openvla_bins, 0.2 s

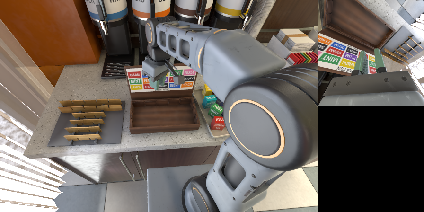R -8 -84 553, -7 61 79, -69 55 -48, 20. Base. Head -4 53. Camera 645, 0 -60 -80

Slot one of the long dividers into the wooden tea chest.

86 134 141 131 109 108 56 128 128 128 128 128
